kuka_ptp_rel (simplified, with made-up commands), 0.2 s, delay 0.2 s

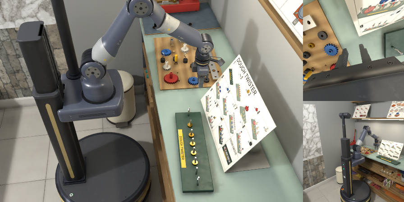R joints 4 42 81 0 57 1, 546 -35 97, 0 0 -100, -9 -100 0, 35. Torso joints 503. Base. Camera 192 -1176 1162, 7 70 -71, 99 -12 -2

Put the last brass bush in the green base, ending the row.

PTP_REL {A1 -5.24, A2 2.24, A3 -3.74, A4 -0.37, A5 1.62, A6 5.46}
